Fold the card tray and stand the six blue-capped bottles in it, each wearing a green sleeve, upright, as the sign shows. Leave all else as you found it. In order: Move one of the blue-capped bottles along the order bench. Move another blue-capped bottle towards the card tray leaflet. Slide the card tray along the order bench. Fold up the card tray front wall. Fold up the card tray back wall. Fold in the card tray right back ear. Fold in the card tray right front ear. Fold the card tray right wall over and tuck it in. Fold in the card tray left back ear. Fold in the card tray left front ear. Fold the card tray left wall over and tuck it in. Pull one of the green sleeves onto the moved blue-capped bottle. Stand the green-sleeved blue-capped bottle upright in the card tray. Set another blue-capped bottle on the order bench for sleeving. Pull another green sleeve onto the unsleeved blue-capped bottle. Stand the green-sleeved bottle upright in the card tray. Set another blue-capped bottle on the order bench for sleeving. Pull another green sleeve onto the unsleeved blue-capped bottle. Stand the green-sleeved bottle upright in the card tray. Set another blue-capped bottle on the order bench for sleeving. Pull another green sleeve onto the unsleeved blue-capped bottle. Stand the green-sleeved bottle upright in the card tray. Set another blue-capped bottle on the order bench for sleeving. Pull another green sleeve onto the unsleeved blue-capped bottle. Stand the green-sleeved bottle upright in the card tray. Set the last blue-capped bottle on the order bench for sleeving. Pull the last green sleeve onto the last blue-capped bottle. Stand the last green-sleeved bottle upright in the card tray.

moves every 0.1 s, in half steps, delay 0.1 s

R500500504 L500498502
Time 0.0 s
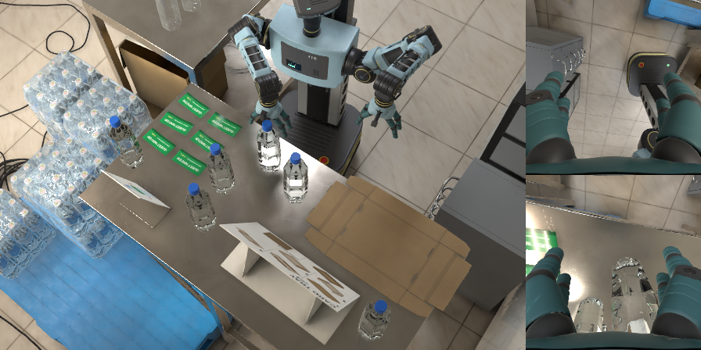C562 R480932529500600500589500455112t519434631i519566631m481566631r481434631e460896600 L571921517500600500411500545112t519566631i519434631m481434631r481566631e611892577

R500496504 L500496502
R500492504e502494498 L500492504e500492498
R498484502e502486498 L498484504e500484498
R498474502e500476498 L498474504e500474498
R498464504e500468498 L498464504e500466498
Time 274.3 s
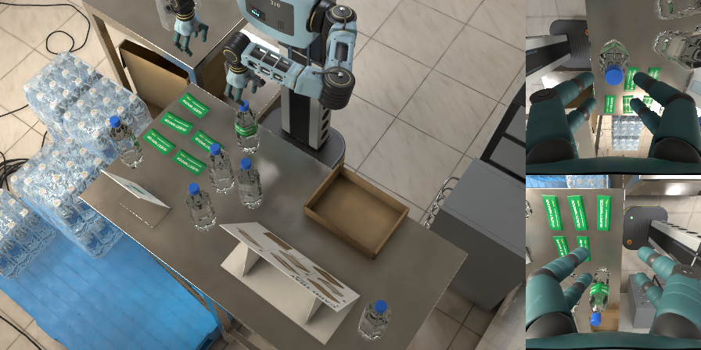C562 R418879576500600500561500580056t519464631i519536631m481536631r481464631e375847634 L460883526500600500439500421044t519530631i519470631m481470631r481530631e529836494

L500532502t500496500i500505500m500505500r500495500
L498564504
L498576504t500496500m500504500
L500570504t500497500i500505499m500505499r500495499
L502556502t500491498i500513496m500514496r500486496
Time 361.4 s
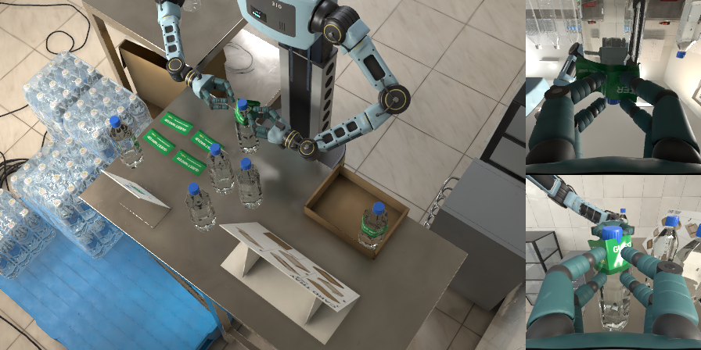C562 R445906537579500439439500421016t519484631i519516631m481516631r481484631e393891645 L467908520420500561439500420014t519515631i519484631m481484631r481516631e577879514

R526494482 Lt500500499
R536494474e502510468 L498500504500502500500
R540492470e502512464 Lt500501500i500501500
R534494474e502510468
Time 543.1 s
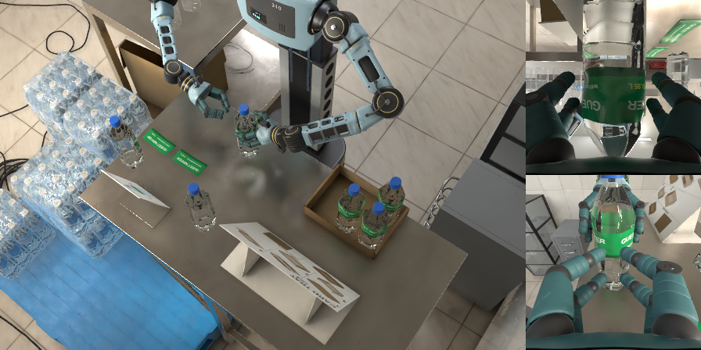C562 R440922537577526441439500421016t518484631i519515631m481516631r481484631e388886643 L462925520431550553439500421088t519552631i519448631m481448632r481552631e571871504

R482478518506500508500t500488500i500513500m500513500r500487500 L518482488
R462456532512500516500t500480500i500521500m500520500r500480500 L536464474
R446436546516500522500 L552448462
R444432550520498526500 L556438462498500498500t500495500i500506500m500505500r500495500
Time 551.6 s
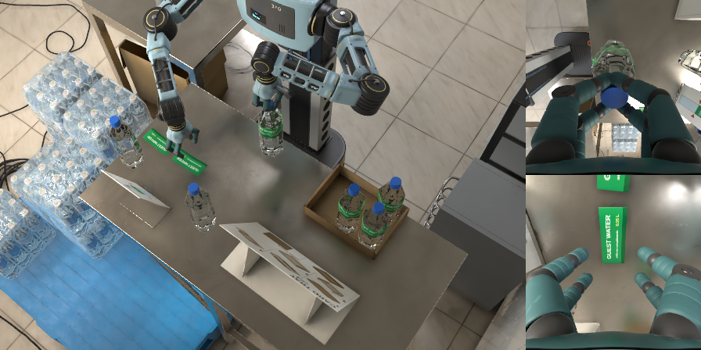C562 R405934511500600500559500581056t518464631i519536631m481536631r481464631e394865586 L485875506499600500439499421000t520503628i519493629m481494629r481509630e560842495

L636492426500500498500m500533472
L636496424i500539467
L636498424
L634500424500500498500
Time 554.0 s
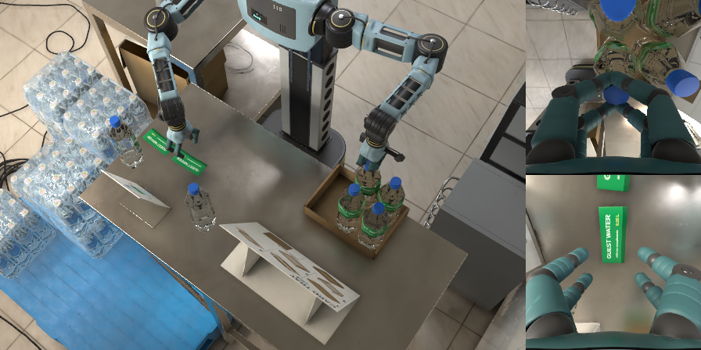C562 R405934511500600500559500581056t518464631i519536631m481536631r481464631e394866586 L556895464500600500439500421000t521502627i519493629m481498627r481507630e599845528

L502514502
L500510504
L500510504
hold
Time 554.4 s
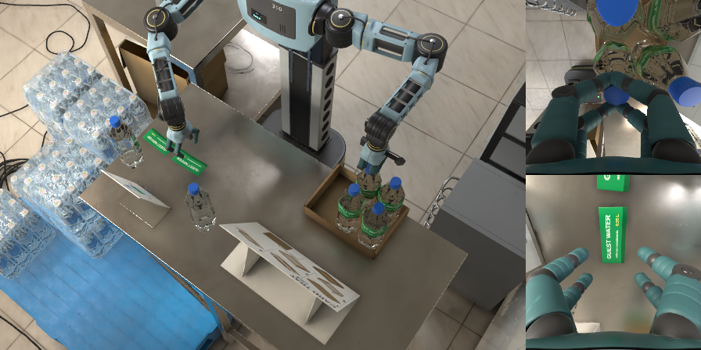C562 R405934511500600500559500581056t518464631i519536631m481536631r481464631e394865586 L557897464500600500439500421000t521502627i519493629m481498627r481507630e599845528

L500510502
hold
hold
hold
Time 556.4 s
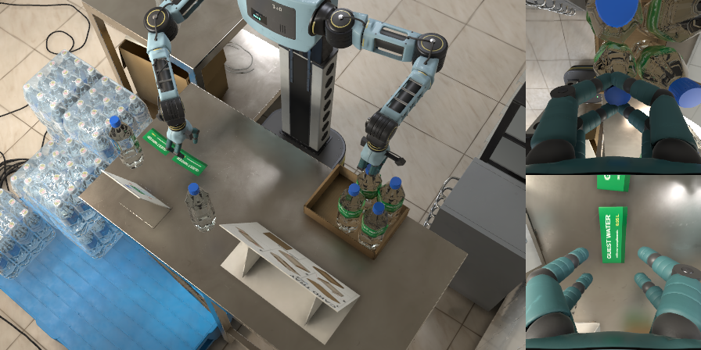C562 R405934511500600500559500581056t518464631i519536631m481536631r481464631e394865586 L557897463499600500439499421000t521504625i519494627m481499623r481508628e599845529

L500494504t499527506i500476505m500471508r500523504
Lt498523506i500481505m500479506r500519504
Lt497514503i500492501m500492502
Lt497499500i500508498m500505499r500492498
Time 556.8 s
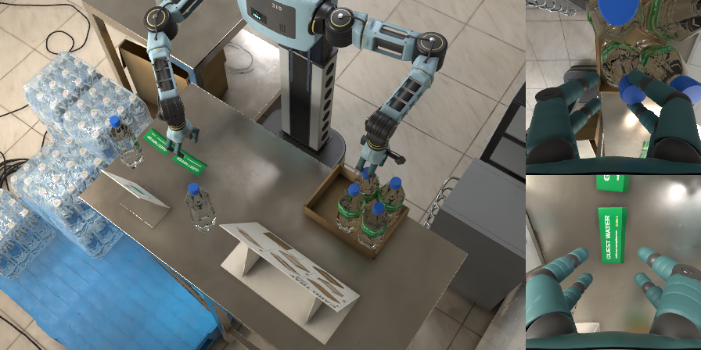C562 R405934511500600500559500581056t518464631i519536631m481536631r481464631e394866586 L557896464500600499439499421039t522528631i519473631m481473630r481529632e599845529

Lt497484495i500526490m500523492r500472490
Lt497473489i500540479m500538481r500457478
Lt498476488i500536478m500536479r500460475
Lt498489495i500514493m500517492r500477487
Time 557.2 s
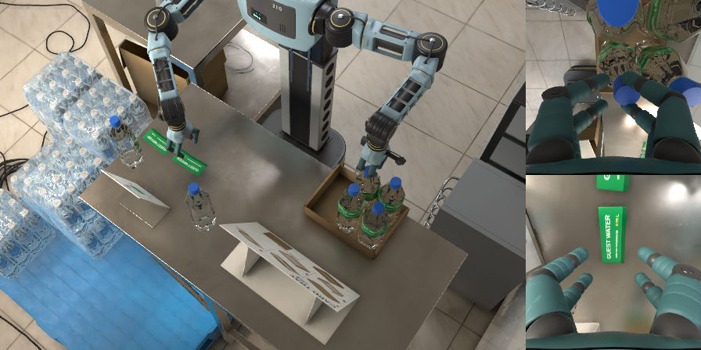C562 R406934511500600500559500581056t518464631i519536631m481536631r481464631e394866586 L557897463500600499439499421001t521512626i519495624m481492624r481512628e599845528

Lt498497500i500503500m500501502r500489495
Lt498502502i500495504m500493506r500497499
Lt498501502i500497504m500493506r500496500
Lt498505503i500492505m500489506r500502501
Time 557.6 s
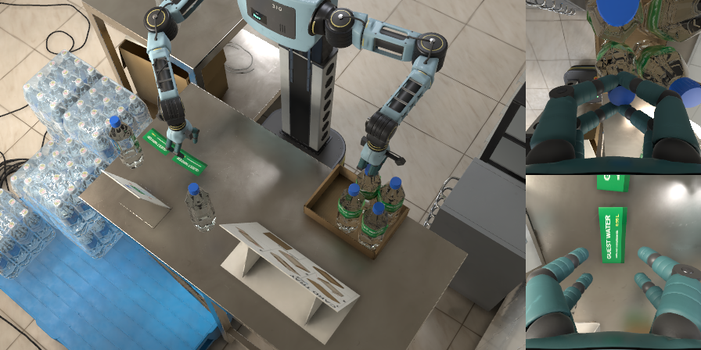C562 R405934511500600500559500581056t518464631i519536631m481536631r481464631e394866586 L557897464499600499439499421000t521511627i519497624m481496624r481509627e599845529

L498496504502500498500t498502502i500495504m500495504r500501501
L498496504t497507502i500489503m500491503r500508502
Lt497507502i500490502m500492502r500508502
L498498502500500500500t497507502i500491502m500493502r500509502
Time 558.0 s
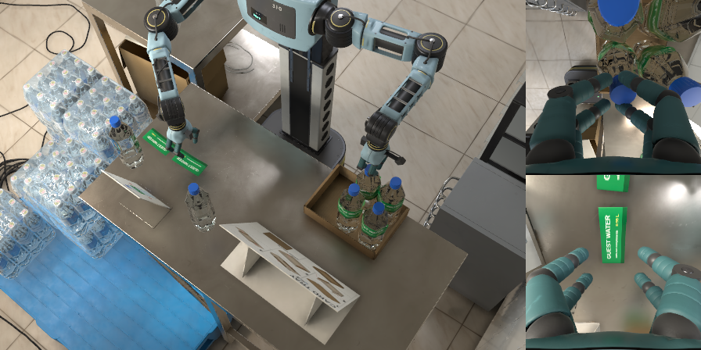C562 R405934511500600500559500581056t518464631i519536631m481536631r481464631e394866586 L557896464500600500439500421008t521514629i519490628m481488629r481511628e599845528

Li500494501m500495501
Li500496501r500506501
Lt498503500m500497500
Lr500505501
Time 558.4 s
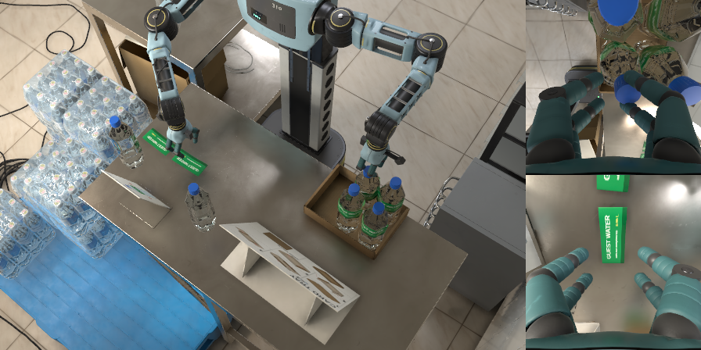C562 R405934511500600500559500581056t518464631i519536631m481536631r481464631e394866586 L557896464500600500439500421023t521520630i519480630m481480630r481517630e599845528

L500506506i500498500
L502514510
L506518514
L508518514m500499501
L500498498500500500500r500505502
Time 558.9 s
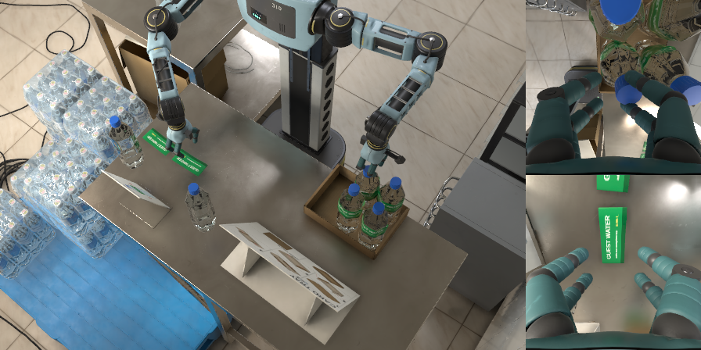C562 R405934511500600500559500581056t518464631i519536631m481536631r481464631e394866586 L557896464500600499439499421025t521520630i519479630m481479630r481517629e599845529

hold
hold
hold
hold
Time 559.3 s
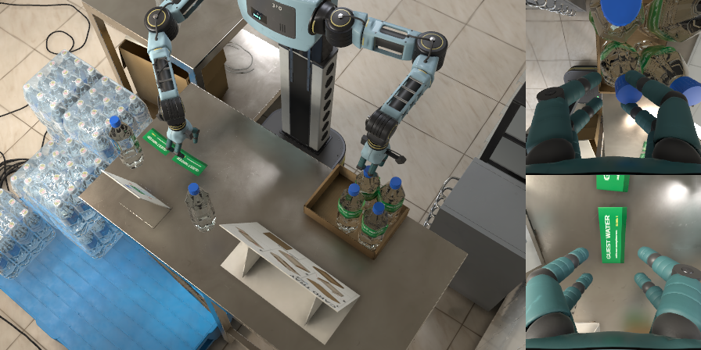C562 R405934511500600500559500581056t518464631i519536631m481536631r481464631e395866586 L557896464500600499439499421026t521521630i519478630m481478631r481518630e599845529

L498500506
L500500506
L504502508
L506502512t497501501
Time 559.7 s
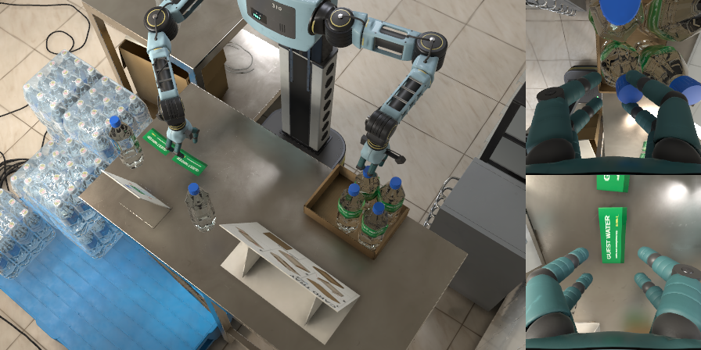C562 R405934511500600500559500581056t518464631i519536631m481536631r481464631e394866586 L557896464500600499439499421027t521522630i519478630m481478631r481519630e599845529

L508502514
L510500516
L510500516
L510500516
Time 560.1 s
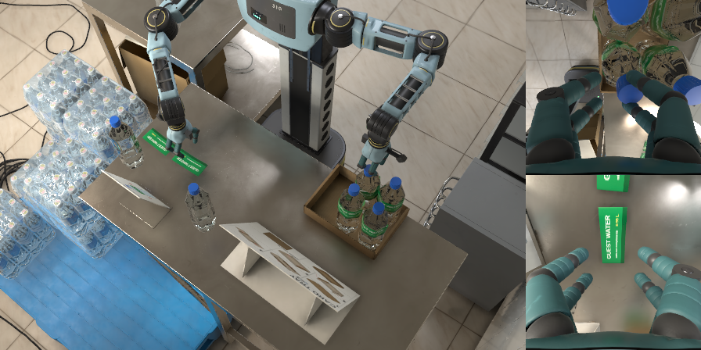C562 R405934511500600500559500581056t518464631i519536631m481536631r481464631e394866586 L558896465500600499439499421028t521522631i519478630m481478631r481519630e600844530

L506496512
L502492508
L500488506
L500484504
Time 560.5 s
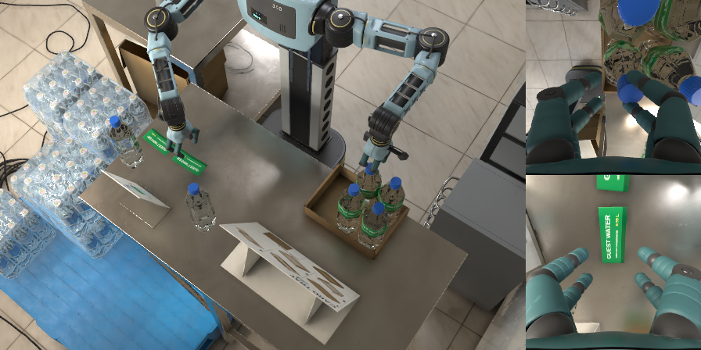C562 R405934511500600500559500581056t518464631i519536631m481536631r481464631e394866586 L559896467500600499439500421029t521523631i519478630m481478631r481520631e600844532

L498482504
L498480504
hold
hold
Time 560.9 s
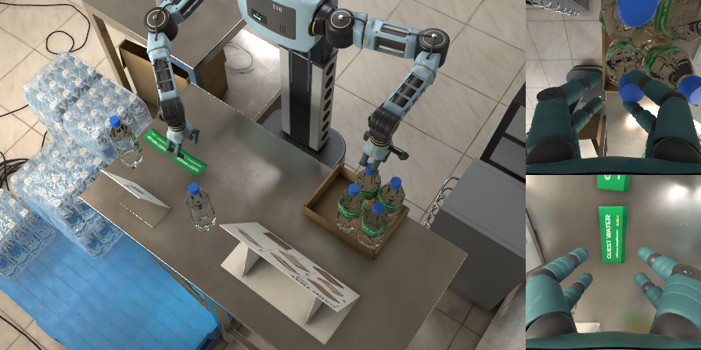C562 R405934511500600500559500581056t518464631i519536631m481536631r481464631e394866586 L559895467500600500439500421030t521525632i519478630m481478631r481521631e600844532

hold
hold
L500496506
L500500508
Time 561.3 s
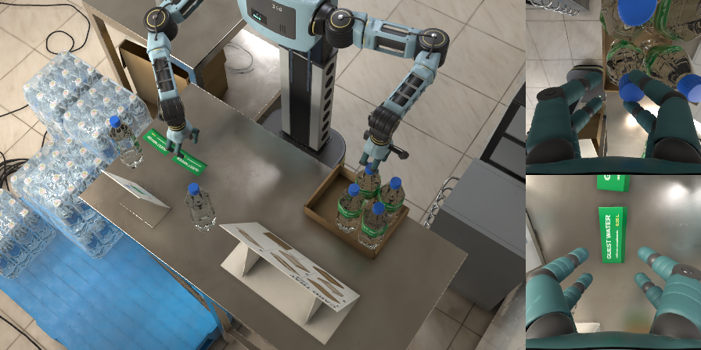C562 R405934511500600500559500581056t518464631i519536631m481536631r481464631e394865586 L559894467500600500439500421030t521525632i519478630m481478631r481521631e600844532

L500504508500500500500
L500506508
L500506508
L500506508498500498500
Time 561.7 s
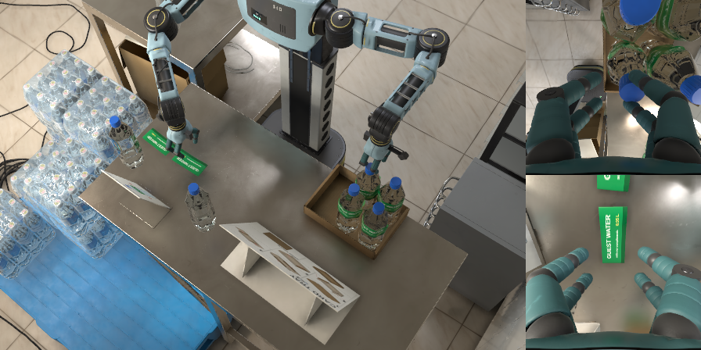C562 R405934511500600500559500581056t518464631i519536631m481536631r481464631e394865586 L560895467500600501439501421031t521525632i519478630m481478631r481521631e600844532

L498506506492500492500
L498506506486500482500
L498506506480500474500
L498504506478500470500
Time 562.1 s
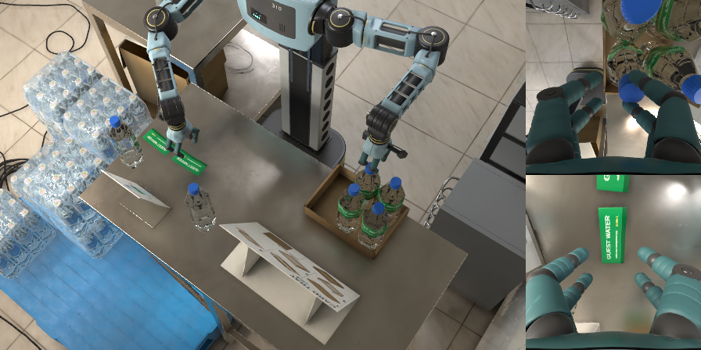C562 R405934511500600500559500581056t518464631i519536631m481536631r481464631e394866586 L559896468503600497439500421030t521525632i519478630m481478631r481519630e601843533

L496502506476500468500
L496502508476500468500
L494500508474500466500
L494498510474500468500
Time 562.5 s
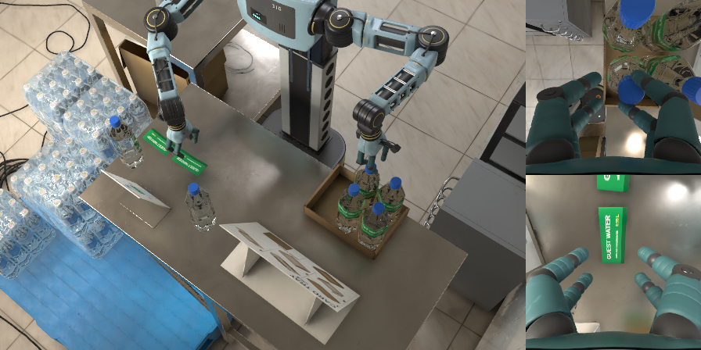C562 R405934511500600500559500581056t518464631i519536631m481536631r481464631e394866586 L559896468519597486439500421033t521528632i519478630m481478631r481513628e600843532

L492498510474500468500t498488498i500508500m500506499r500504503e494508482
L492496510478502472500r500504504e490506480
L492496508484502480500i500507500e492508482
L496496506490500488500
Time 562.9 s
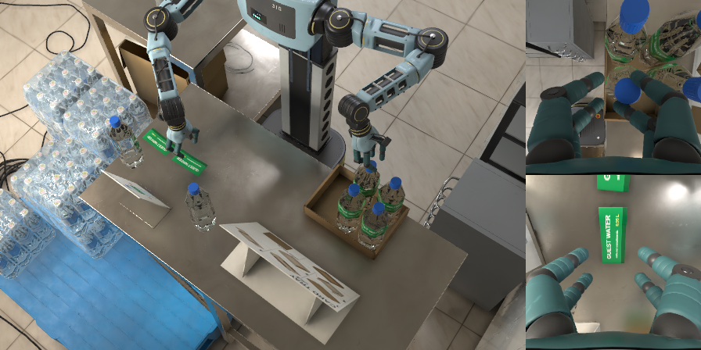C562 R405934511500600500559500581056t518464631i519536631m481536631r481464631e394865586 L558896469534590474439500421027t520526633i519483630m481481631r481506626e600843530

Lm500501500
hold
hold
hold
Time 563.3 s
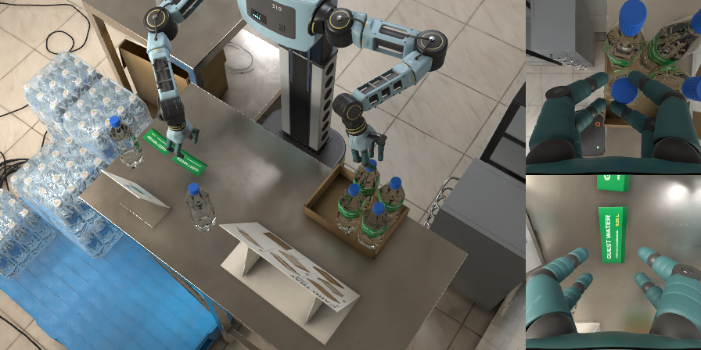C562 R405934511500600500559500581056t518464631i519536631m481536631r481464631e394865586 L558896469538588471439501421022t520525633i519487630m481484630r481503625e599843529

L498498504490500490500
L496498504484500482500i500499500r500512505
L494498504478500474500
L494498502476500470500
L492498502474500468500
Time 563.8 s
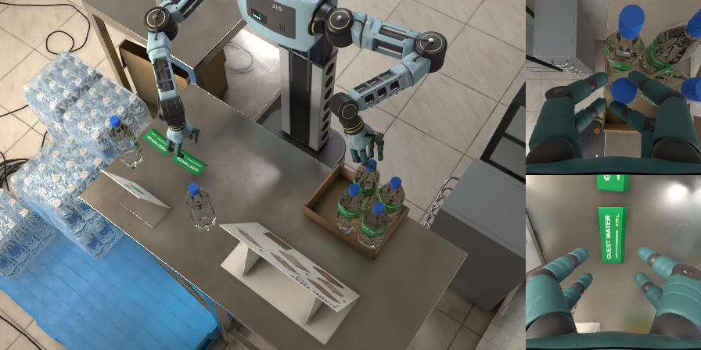C562 R405934511500600500559500581056t518464631i519536631m481536631r481464631e394865586 L558896469544583467439500420023t520525633i519486630m481484630r481503625e598843527

L492498504476502468500t499499499i500492501m500494501r500518505
L492496506478500474500t499495499i500500501m500500501r500508504
L490492510482500478500
L488488514t500501499i500495500m500496500r500511502
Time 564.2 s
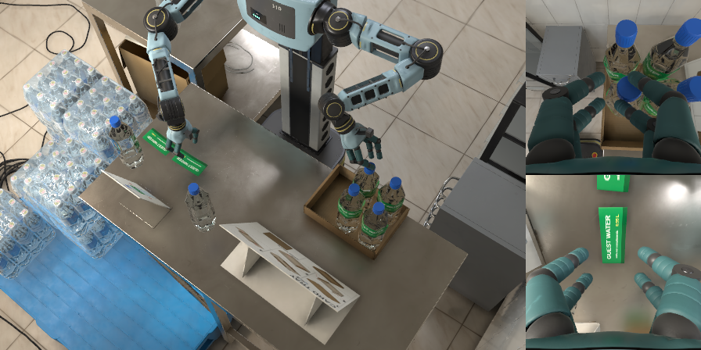C562 R405934511500600500559500581056t518464631i519536631m481536631r481464631e394865586 L557895469557570457439500421024t519522632i519482631m481481631r481512629e595845522

L486486514494500492500t500504500r500512502
L488488512r500513501
Lr500510501
Lr500508500
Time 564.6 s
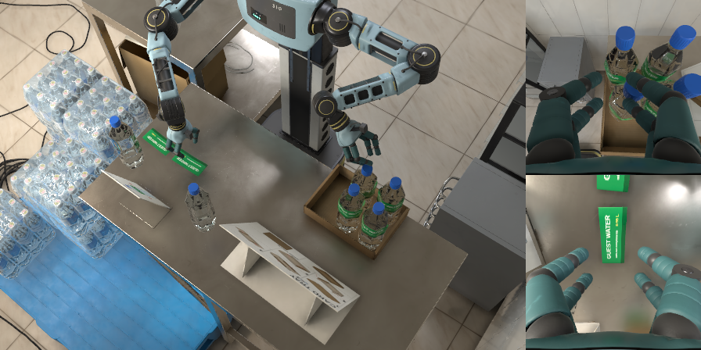C562 R405934511500600500559500581056t518464631i519536631m481536631r481464631e394865586 L555893470561564453439500421028t519523631i519478631m481478631r481523631e593846519

Li500499500
L500498502
Lr500501501
Lr500499501
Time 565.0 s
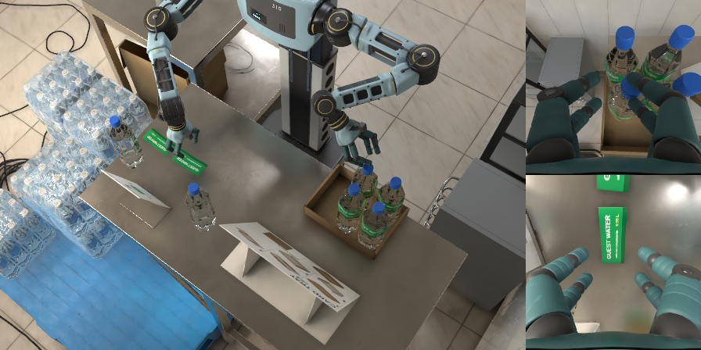C562 R405934511500600500559500581056t518464631i519536631m481536631r481464631e394865586 L554893470561564454439500421029t519523631i519477631m481477631r481528631e593846519

Lr500498501
L500500502r500497500
L502502502r500497500
Lr500496499
Lr500496499
Lr500496499
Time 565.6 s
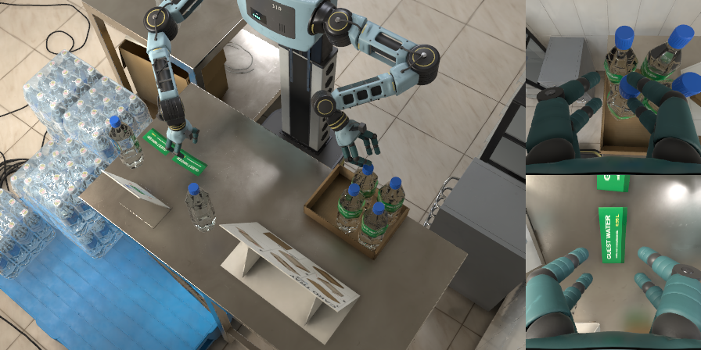C562 R405934511500600500559500581056t518464631i519536631m481536631r481464631e394865586 L554894470561564453439500421030t519523631i519477631m481477631r481526631e593846519

hold
Lr500497500
Lr500497500
hold
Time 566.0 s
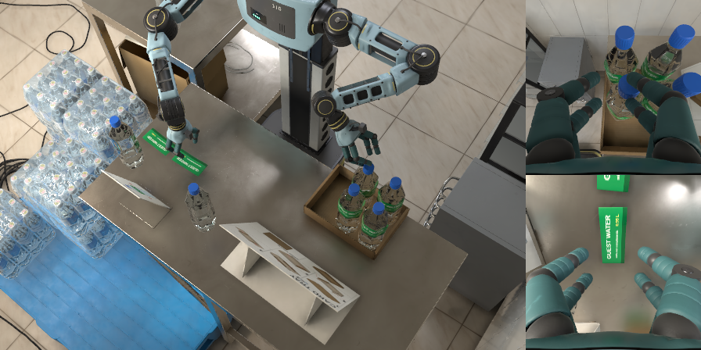C562 R405934511500600500559500581056t518464631i519536631m481536631r481464631e394865586 L555894470561564454439500421030t519523631i519477631m481477631r481523631e593846519

L496496506502500502500
L490492510506500508500
L486476514520500524500
L486452514536498546500
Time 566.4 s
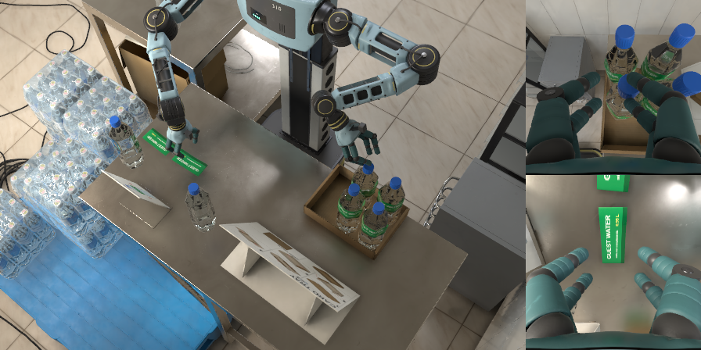C562 R405934511500600500559500581056t518464631i519536631m481536631r481464631e394865586 L554893471560565454439500421030t519523631i519477631m481477631r481522631e593846519

L482428520554498568500r500501500
L468412528566500586500
L450412536560496586500t500512500i500489500m500489500r500513500
L432428540540486570500t500523500i500477500m500477500r500524500
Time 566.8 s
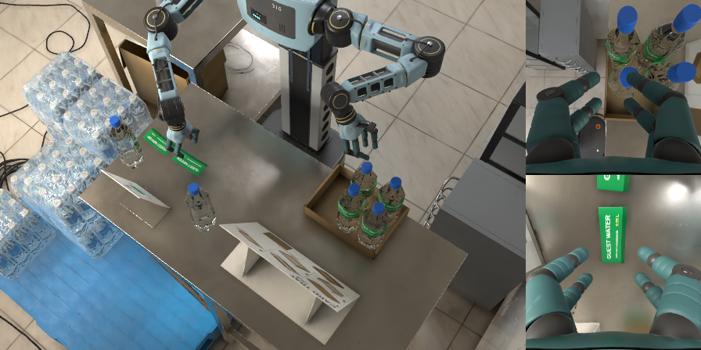C562 R405934511500600500559500581056t518464631i519536631m481536631r481464631e394865586 L551886473539588473440502420030t519523631i519477631m481477631r481522631e597844525

L414448540520474550500t500533500i500467500m500467500r500534500
L394466536508462536500i500473500m500473500r500527500
L372476528504452532500t500514499i500483499m500483499
L356482522502444534500
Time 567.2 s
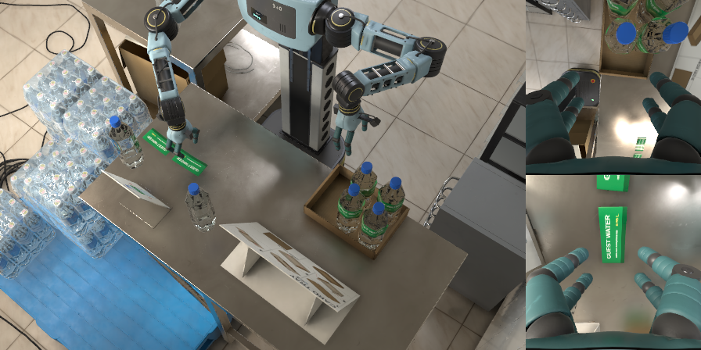C562 R406934511500600500559500581056t518464631i519536631m481536631r481464631e394865586 L539877479509599490449496414090t519554632i519448632m481448632r481552632e596844523

L342488514502438536500
L332492506502436538500
Re502502498 L324498500502434540500e412510418
L320502496502432542500
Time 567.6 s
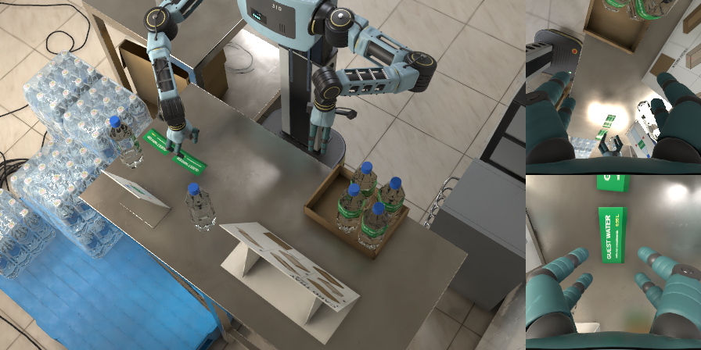C562 R405934511500600500559500581056t518464631i519536631m481536631r481464631e394865586 L516875481494599491478490403101t519559631i519441631m481441631r481558631e586846511

L320504492502432542500
L324508492500434542500
L332510490500436540500
L344516488500440538500
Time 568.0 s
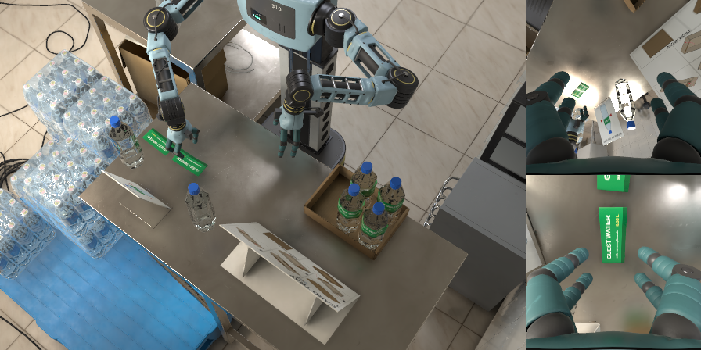C562 R405934511500600500559500581056t518464631i519536631m481536631r481464631e394866586 L485875478475596486520491402101t519559631i519441631m481441631r481558631e568848497

L362520488500446534500
L380526490498454532500
L410524494498464524500
L444516498
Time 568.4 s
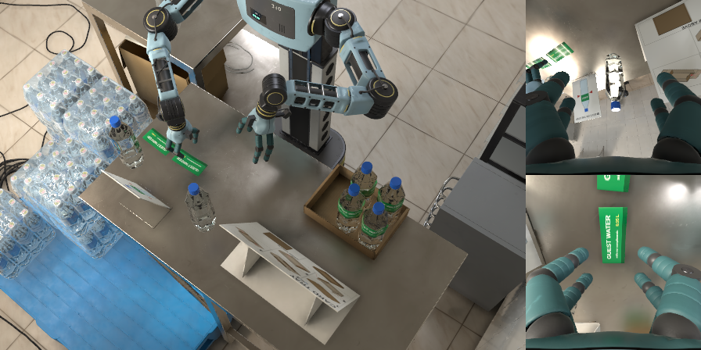C562 R405934511500600500559500581056t518464631i519536631m481536631r481464631e394866586 L466878476466592479545497411101t519559631i519441631m481441631r481558631e557850494

hold
hold
hold
hold
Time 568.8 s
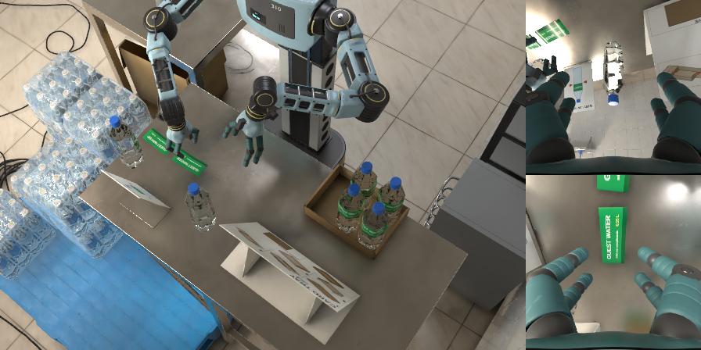C562 R405934511500600500559500581056t518464631i519536631m481536631r481464631e394866586 L459880475462589475554499416101t519559631i519441631m481441631r481558631e553851492

L484534492494500512500
L468568482488500522500
L454598474482500530500
L450610472480500532500e510548508
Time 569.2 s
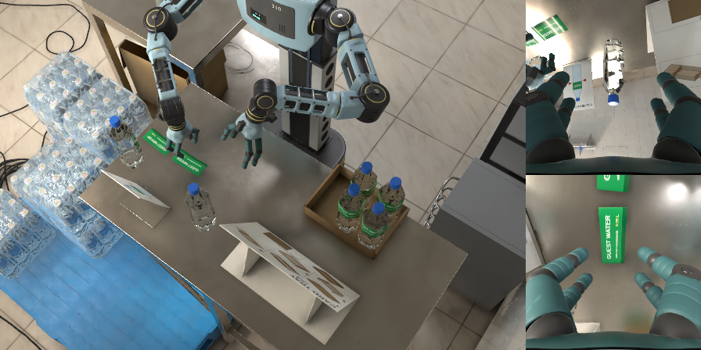C562 R405934511500600500559500581056t518464631i519536631m481536631r481464631e394866586 L456886473457586472554500416101t519559631i519441631m481441631r481558631e554855493

L448614472478500534500
L448616472478500534500
L446616472478500536500
L446612470478500534500
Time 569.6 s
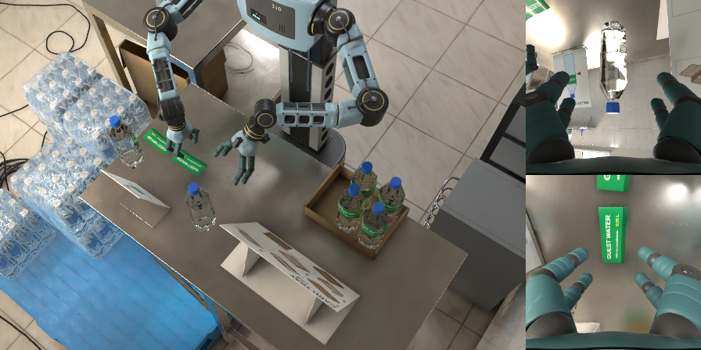C562 R405934511500600500559500581056t518464631i519536631m481536631r481464631e394866586 L448901468445576464554500416101t519559631i519441631m481441631r481558631e555861494

L440592468484500526500
L434568464e440542502
L428546460
L424536458
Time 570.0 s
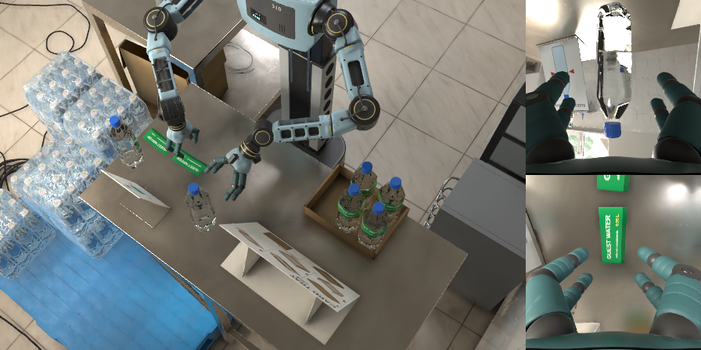C562 R405934511500600500559500581056t518464631i519536631m481536631r481464631e394866586 L438917461435563458554500416101t519559631i519441631m481441631r481558631e547871495

L422532456
L426528458498500500500
L446520470
L468510484
